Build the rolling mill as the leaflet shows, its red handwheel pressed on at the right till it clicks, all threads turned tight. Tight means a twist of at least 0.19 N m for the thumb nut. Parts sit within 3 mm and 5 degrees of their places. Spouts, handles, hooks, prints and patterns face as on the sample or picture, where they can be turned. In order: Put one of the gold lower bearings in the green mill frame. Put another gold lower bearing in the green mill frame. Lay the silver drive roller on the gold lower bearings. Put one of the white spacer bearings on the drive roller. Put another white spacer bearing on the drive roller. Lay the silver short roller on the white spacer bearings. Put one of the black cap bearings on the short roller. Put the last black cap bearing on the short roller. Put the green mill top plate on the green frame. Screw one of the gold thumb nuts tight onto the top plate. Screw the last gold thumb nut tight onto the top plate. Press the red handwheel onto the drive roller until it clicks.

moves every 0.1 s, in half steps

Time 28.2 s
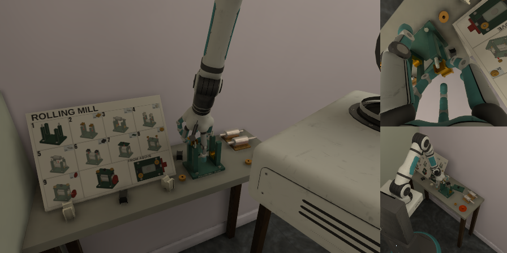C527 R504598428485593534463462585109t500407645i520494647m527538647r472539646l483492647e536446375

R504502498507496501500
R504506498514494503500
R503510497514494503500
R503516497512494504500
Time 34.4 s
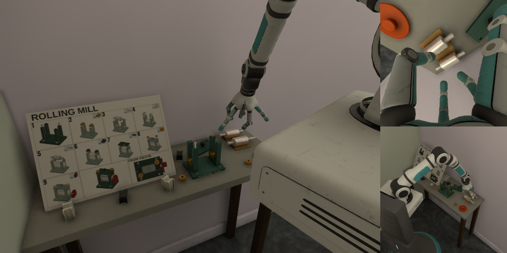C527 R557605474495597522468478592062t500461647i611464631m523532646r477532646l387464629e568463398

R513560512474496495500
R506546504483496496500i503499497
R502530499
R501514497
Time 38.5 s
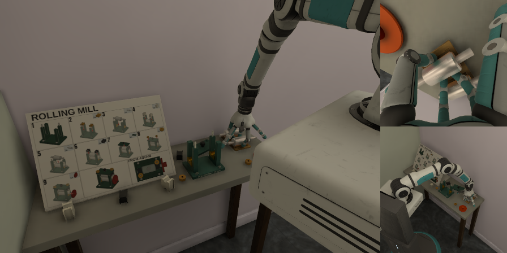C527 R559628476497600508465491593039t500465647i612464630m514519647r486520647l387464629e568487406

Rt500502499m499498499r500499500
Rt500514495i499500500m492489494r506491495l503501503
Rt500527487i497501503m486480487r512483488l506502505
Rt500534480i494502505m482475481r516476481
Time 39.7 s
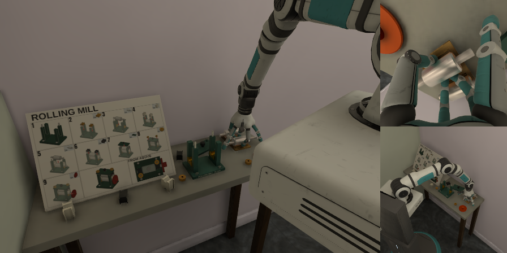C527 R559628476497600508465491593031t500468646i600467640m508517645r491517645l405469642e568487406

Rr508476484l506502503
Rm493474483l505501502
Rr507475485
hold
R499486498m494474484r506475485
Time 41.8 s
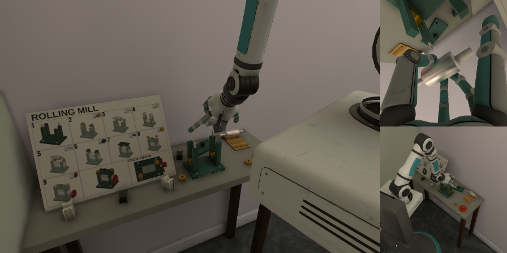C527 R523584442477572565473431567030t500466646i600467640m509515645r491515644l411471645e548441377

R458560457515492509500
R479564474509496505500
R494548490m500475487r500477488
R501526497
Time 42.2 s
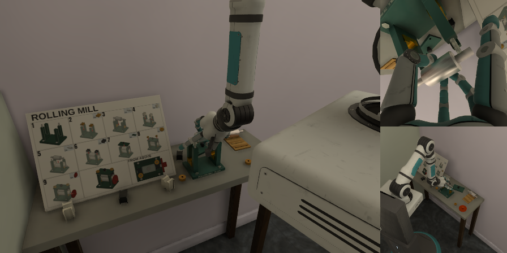C527 R514597434469564570474423559030t500466646i600467640m509514645r490515644l411471645e537456384

R504508498
Rm501475487r499477489
hold
hold
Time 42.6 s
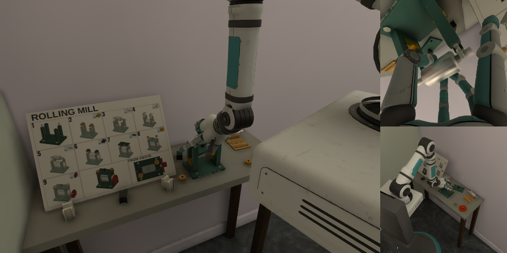C527 R514599434469564570474423559030t500466646i600467640m509514645r490515645l411471645e537457385

Rm502475487r498477488
hold
R504498500
R504500500
Rt500536479m503475487r497477489
hold
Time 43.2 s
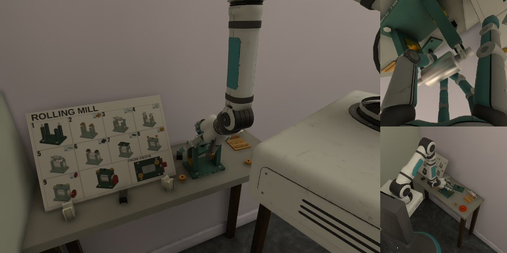C527 R514599434469564570474423559030t500465646i600467640m510514645r490514644l411471645e537458385

hold
R503502501498500501500m504475488r496477489
R502512504496500500500
R501520502
R500528500498500501500
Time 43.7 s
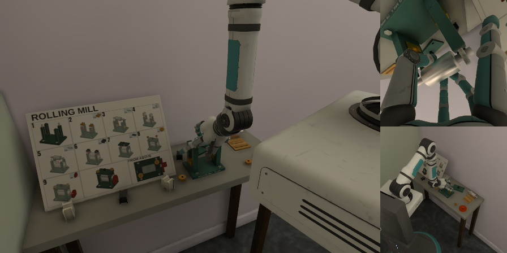C527 R514603435469566569474424560030t500465646i600467640m510514645r490514644l411471645e537460386

R501542497
R504554498m505475488r495477490
R503556497
R503546497
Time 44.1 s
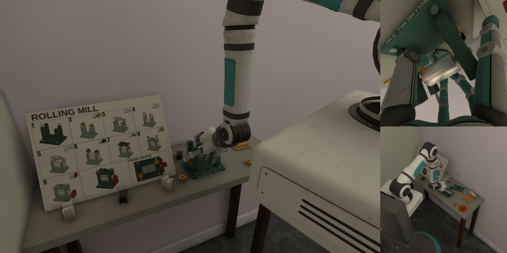C527 R514614435469566569474425560030t500465646i600467640m510514645r490514645l411471645e534471391

R501530497m506475488r494477489
R502516499
R504504498
hold
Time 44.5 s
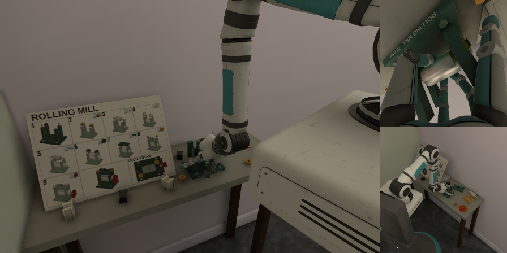C527 R514620435469566569474425560030t500465646i600467640m510514645r490514645l411471645e534477392

R501496497
hold
Rm507475489r493477490
hold
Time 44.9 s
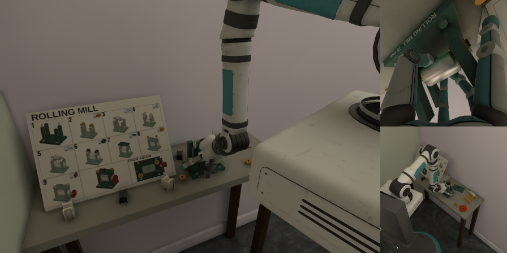C527 R514620435469566569474425560030t500465646i600467640m510514645r490514645l411471645e533477392

R504496498t500499498m505507499r495507499
Rt500480499
Rm504507499r496507499
R502500499t500478499m504508500r496508500
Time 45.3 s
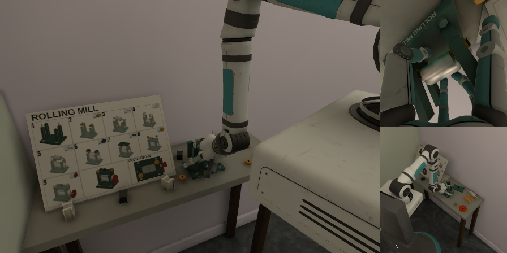C527 R514619435469566569474424560049t500451645i600467640m514519644r486519643l411471645e534476392

R502502499t500496501m501503501r496507502
Rt500506501m500500501r495506503
R502498499t500511502m498497501r495504504
R503496501m499497500r496500503
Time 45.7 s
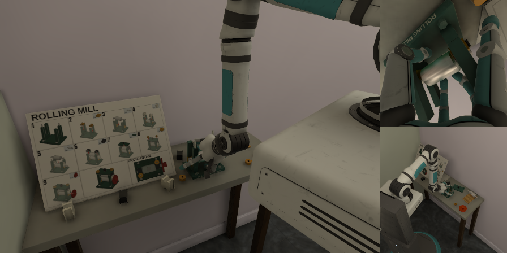C527 R514619435469566569474424560053t500453647i600467640m515521645r483525646l411471645e533477392

R503500501r498496502
Rt500502500r501492500
Rr503490497
Rr506491494
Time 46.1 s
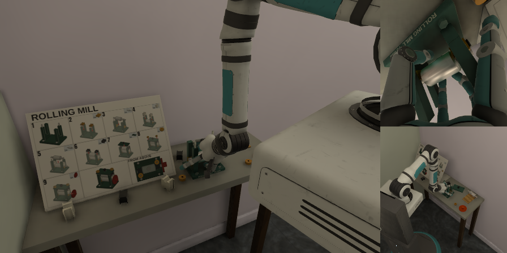C527 R514620435469566569474425560045t500456647i600467640m515520645r484517646l411471645e533477392

Rm500500501r503499498
R503492497r502504500
R505480491r501508501
R507460486r499507502
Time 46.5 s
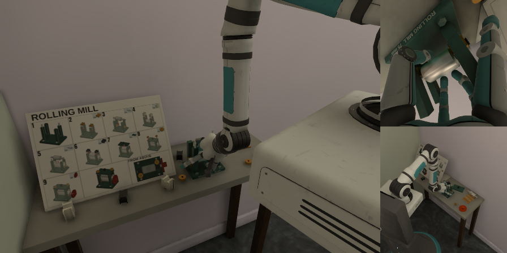C527 R515617434469566569474425561046t500457647i600467640m515520646r487521645l411471645e534475392

R509438481r499502502
R509422470499498503500r499498501
R508412456494496507500
R497412441490492508500r500498500
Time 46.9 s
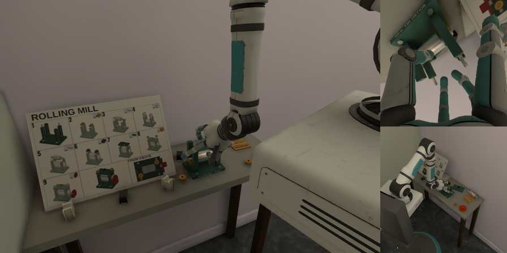C527 R516600426466567566475426562047t500456647i600467640m515520646r486521646l411471645e537459386

R484422429487488510500m499500501
R467438420484484509500
R452456416483480507500
R438474417485476506500
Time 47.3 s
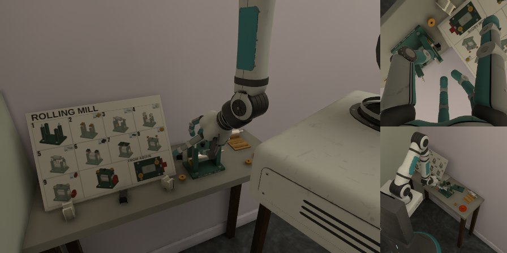C527 R507588408454571553471432567046t500456647i600467640m514520647r486520646l411471645e539443373

R427488422485474506500
R419498429484472504500
R413506436486472502500
R409514442487472499500
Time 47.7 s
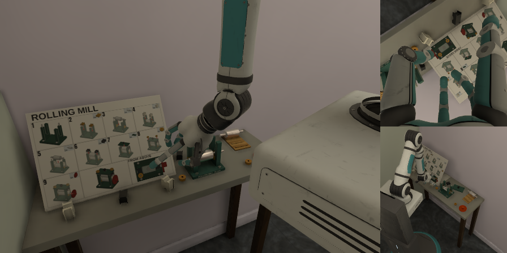C527 R488588393444575535459438567046t500456647i600467640m514520647r486520646l411471645e532440364

R406520446488472496500
R405522453488474492500
R405524457490474487500
R402526462494476481500
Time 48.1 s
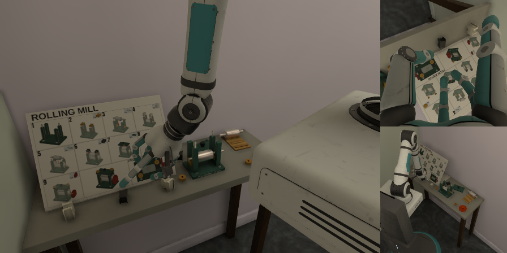C527 R467594382446582518441447561046t500456647i600467640m514520647r486520646l411471645e522443358

R399528466498476475500
R398530468502478473500
R400532472506482474500
R406530476509486475500
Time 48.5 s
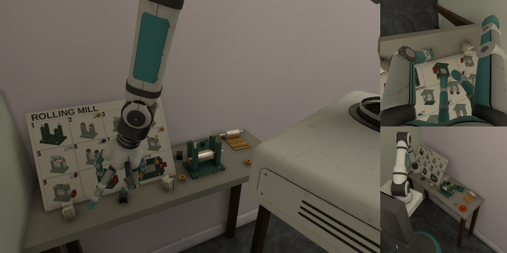C527 R444602376461591514423460550046t500456647i600467640m514520647r486520646l411471645e511451350

R416528480512490478500
R422526484515492479500
R417530487520494481500
R408536486525496481500
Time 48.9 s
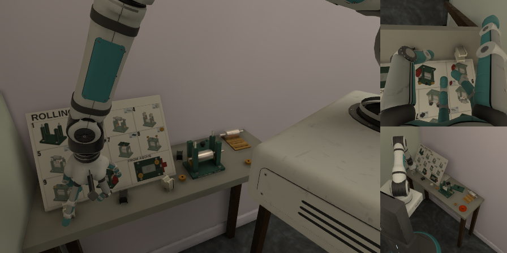C527 R428608373474594522415467542046t500456647i600467640m514520647r486520646l411471645e500464343

R409540488524500486500
R418540490520502492500
R445532497513500499500
R470524500505500502500
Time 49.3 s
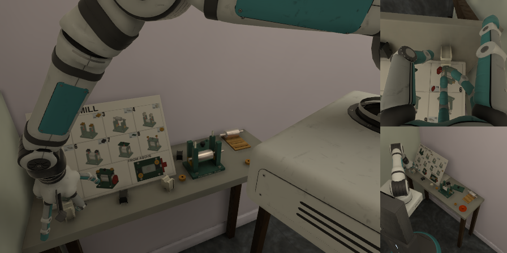C527 R410617372481592535413468537046t500456647i600467640m514520647r486520646l411471645e491484336

R489512500
R500504500501500502500
R502498499
hold
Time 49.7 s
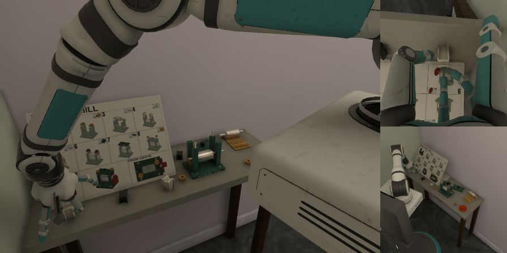C527 R409619372481591536413467537046t500456647i600467640m514520647r486520646l411471645e491487336

Rt500503500i504499496m501501500r495506500l503501502
Rt500501500i501500499r493509501l509503503
Ri499500500r492510502l519507506
Ri494502503r491511502l519507506
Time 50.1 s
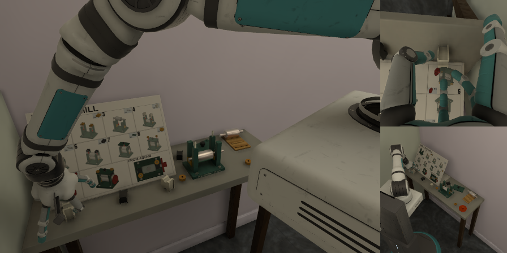C527 R409619372481591536413467537053t500458647i600467639m515521647r479529647l423475649e491487336

Rr491511501l519507504
Ri495502502r492511500l519506503
Rr492511500l520506501
Rr492511499l519506500
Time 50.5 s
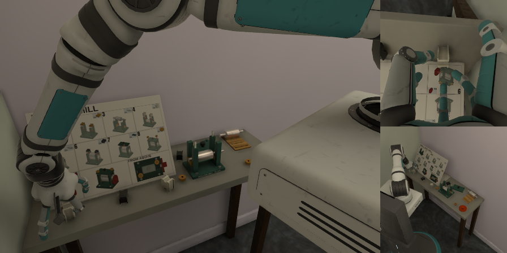C527 R409619372481591536413467537064t500458647i594470642m515521647r469542648l446482653e491487336

Rr492511499l519506499
Rl519506497
Rl518506496
Rl514504496
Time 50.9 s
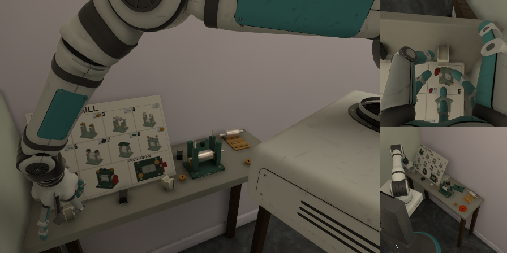C527 R409619372481591536413467537071t500458647i594470642m515521647r463550647l468490650e491487336

Rl509503496
hold
R504506500
R504516500
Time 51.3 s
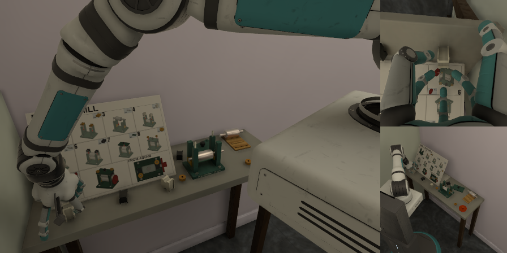C527 R409620372481591536413467537072t500458647i594470642m515521647r463551647l474492646e491488336

R504526500
R502530499
R502530499
R502522499
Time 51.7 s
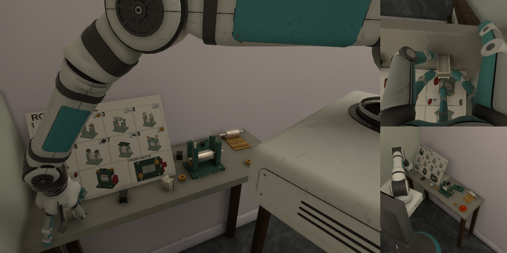C527 R409627372481591536413467537072t500458647i594470642m515521647r463551647l474492646e490494336

R502512499
hold
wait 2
Rm496494500l508503500
hold
